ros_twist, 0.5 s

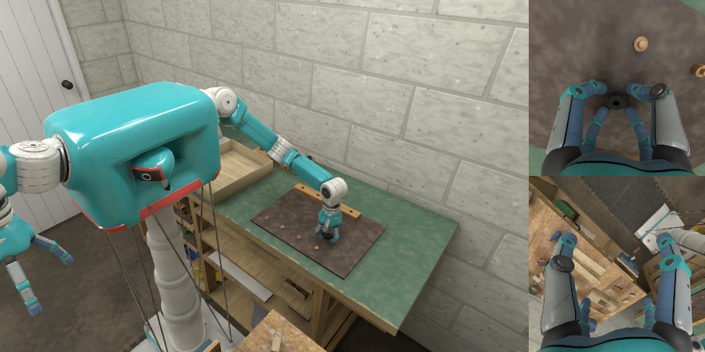R 297 -380 455, 1 -9 -100, 2 100 -9, 126, tips 0 -73 123, 72 0 123, 0 72 123, -72 0 123. L 426 434 25, 1 0 -100, -42 -91 -1, 40, tips 0 27 123, 27 0 123, 0 -27 123, -27 0 123. Base. Camera 825 -361 901, -55 61 -58, 75 66 -1

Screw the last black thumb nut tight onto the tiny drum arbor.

right_twist: {linear: {x: 0.000, y: 0.000, z: 0.000}, angular: {x: 0.00, y: 0.00, z: 0.00}}
right_gripper: {position: 0.126}
right_thumb: {thumb_x: 0.000, thumb_y: 0.000, thumb_z: 0.000}
right_index: {index_x: 0.000, index_y: 0.000, index_z: 0.000}
right_middle: {middle_x: 0.000, middle_y: 0.000, middle_z: 0.000}
right_ring: {ring_x: 0.000, ring_y: 0.000, ring_z: 0.000}
left_twist: {linear: {x: 0.000, y: 0.001, z: -0.003}, angular: {x: 0.00, y: 0.00, z: 0.00}}
left_gripper: {position: 0.030}
left_thumb: {thumb_x: 0.000, thumb_y: -0.008, thumb_z: 0.002}
left_index: {index_x: -0.012, index_y: 0.000, index_z: 0.000}
left_middle: {middle_x: 0.000, middle_y: 0.012, middle_z: 0.000}
left_ring: {ring_x: 0.008, ring_y: 0.000, ring_z: 0.002}
cmd_vel: {linear: {x: 0.000, y: 0.000}, angular: {z: 0.000}}
